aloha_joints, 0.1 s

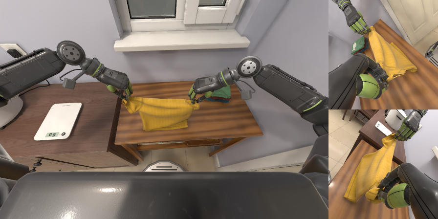R joints 60 59 -60 113 105 -64 -42, 403 -145 184, 2 12 -99, 6 99 12, 0, tips 16 43 123, 21 57 125, 4 54 124, -12 51 122, -27 53 109. L joints 82 61 -79 110 113 -67 -48, 407 179 206, 2 0 -100, 2 100 0, 0, tips 15 -44 122, 21 -57 126, 4 -52 124, -12 -51 122, -27 -53 109. Torso joints 424. Base. Head 0 57. Camera 92 0 599, 54 0 -84, 0 -100 0
[1.423, 1.066, -1.385, 1.914, 1.974, -1.173, -0.836, 0.00, 0.015, -0.044, 0.122, 0.021, -0.057, 0.126, 0.004, -0.052, 0.124, -0.012, -0.051, 0.122, -0.027, -0.053, 0.109, 1.056, 1.022, -1.051, 1.971, 1.830, -1.118, -0.725, 0.00, 0.016, 0.043, 0.123, 0.021, 0.057, 0.125, 0.004, 0.054, 0.124, -0.012, 0.051, 0.122, -0.027, 0.053, 0.109, 0.424, 0.000, 0.000, 0.000, 0.001, 1.002]

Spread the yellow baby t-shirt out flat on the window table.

[1.393, 1.035, -1.392, 1.865, 1.942, -1.143, -0.876, 0.00, 0.016, -0.052, 0.119, 0.020, -0.049, 0.123, 0.004, -0.052, 0.124, -0.012, -0.052, 0.122, -0.027, -0.053, 0.109, 1.036, 0.999, -1.056, 1.918, 1.809, -1.101, -0.779, 0.00, 0.016, 0.051, 0.119, 0.020, 0.049, 0.122, 0.004, 0.052, 0.123, -0.012, 0.051, 0.122, -0.027, 0.053, 0.109, 0.424, 0.000, 0.000, 0.000, 0.001, 1.001]
